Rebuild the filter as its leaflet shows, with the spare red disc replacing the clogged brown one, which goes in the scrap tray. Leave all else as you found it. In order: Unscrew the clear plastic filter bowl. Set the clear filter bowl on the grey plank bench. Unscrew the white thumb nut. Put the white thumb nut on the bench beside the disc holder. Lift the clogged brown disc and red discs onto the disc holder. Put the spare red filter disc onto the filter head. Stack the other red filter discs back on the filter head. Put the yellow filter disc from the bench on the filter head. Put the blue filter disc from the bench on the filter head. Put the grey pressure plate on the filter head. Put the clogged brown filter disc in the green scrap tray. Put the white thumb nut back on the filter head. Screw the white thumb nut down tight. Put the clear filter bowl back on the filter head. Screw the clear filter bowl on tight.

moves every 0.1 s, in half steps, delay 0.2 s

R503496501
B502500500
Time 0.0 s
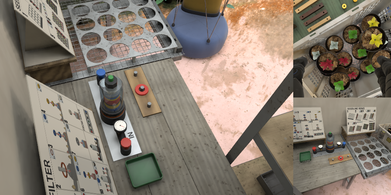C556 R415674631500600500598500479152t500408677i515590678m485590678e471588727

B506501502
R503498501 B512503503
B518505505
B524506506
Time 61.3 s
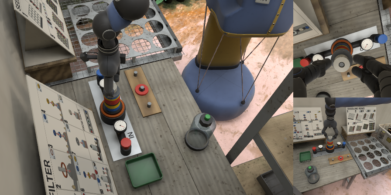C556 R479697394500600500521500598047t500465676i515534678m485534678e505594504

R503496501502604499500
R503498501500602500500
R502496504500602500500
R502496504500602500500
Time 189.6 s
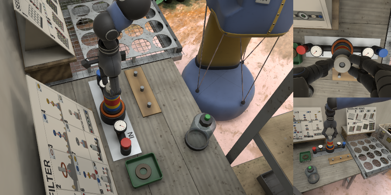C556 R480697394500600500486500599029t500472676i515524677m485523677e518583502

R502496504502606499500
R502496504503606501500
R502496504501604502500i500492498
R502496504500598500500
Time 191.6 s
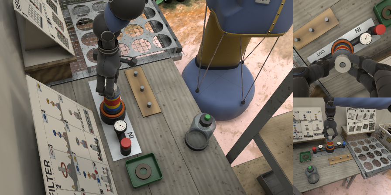C556 R480698395500600500458500409027t500473676i515523677m485523678e494608504

R501496502500572500500
R501496502500534500500
hold
hold
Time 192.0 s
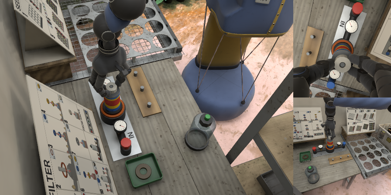C556 R480698395500600500415500448027t500473676i515523677m485523678e494608504

R501496502500496500500t500509497i500494498m500493498e507494492
R501496502500492500500t500503499i500498499m500498499e513484491
R501496502500486500500t500499500i500501500m500501500e516482492
R501496502500474500500t500498500i500502500m500503500
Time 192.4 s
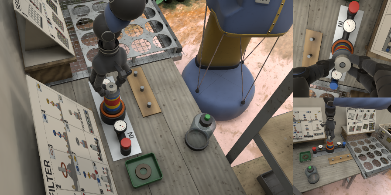C556 R480698395500600500415500447028t500472676i515524677m485523678e495606504

R501496502500444500500t500497500i500504500m500504500e505498493
R501496502498414501500t500496500i500505500m500506500
R502496504500400500500t500494500i500507501m500508501
R504496503500400500500i500506501
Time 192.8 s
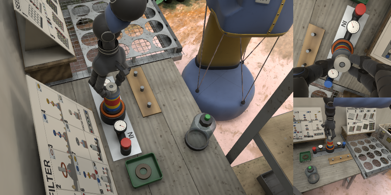C556 R480698394500600500434500425034t500469677i515527677m485527678e497603504

R504496500499398498500t500498500m500504500
R502496504499398498500
R502496504498398501500
R502496504498396501500i500501500
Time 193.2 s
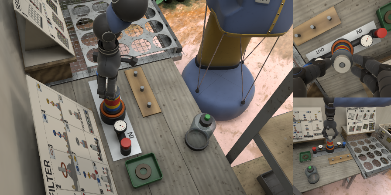C556 R480698394500600501502501400046t500465677i515533678m485533678e502598503

R502494504500394500500e534470487
R503496501500394500500
R503496501498394501500
R501496502498394501500
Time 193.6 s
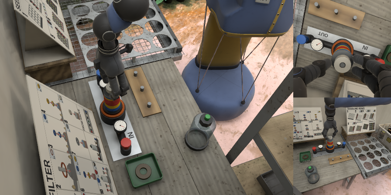C556 R480698395500600501571500430046t500465677i515534678m485534678e508591503

R502496504500394500500
R504496503500394500500
R504496503497394499500e539474484
R502496504497394499500
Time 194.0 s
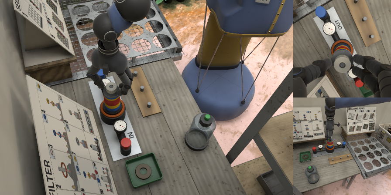C556 R480698395500600501600500501046t500465677i515534678m485534678e516584501

R502494504498394501500
R501496502498394501500
R501496502500398500500e520492485
R502496504499402498500e500504491
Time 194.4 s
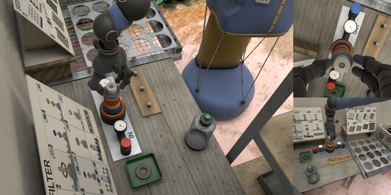C556 R480698395500600500570500571046t500465677i515534678m485534678e526577499

R502496504497404499500e493508495
R502496504498404501500e493508495
R501494502498404501500e494508492
R503496501500402500500e495508489
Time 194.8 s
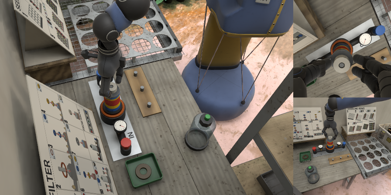C556 R480698395500600500506500600046t500465677i515534678m485534678e527577499

R501496502500412500500e495510489
R501496502500448500500
R502496504500482500500
hold
